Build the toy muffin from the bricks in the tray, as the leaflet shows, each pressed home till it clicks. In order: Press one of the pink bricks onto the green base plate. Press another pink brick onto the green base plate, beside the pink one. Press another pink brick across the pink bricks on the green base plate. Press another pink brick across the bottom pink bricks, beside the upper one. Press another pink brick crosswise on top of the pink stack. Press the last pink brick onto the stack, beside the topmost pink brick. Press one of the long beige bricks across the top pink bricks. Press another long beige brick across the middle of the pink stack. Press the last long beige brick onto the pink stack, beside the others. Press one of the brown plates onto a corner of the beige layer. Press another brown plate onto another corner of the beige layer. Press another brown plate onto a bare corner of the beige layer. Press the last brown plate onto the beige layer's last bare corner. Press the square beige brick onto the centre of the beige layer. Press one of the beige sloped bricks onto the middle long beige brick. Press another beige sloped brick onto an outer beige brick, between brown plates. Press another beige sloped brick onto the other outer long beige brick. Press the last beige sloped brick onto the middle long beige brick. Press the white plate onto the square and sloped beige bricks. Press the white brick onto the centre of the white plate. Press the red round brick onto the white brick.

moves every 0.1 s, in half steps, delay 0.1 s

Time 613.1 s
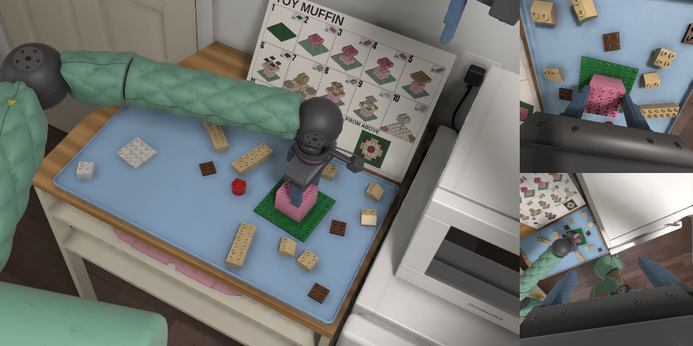C553 R577627394500600500578500438110e601618279 L535752430500600500441500419057e409690444

L499512498
L499500498
L499498498
hold
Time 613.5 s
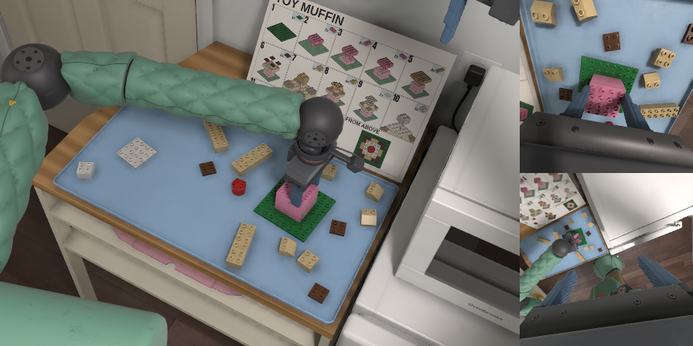C553 R578627394500600500578500438110e601618279 L535752430500600500441500419056e410690444

hold
hold
L497496497500498500510
L497496499500498500507
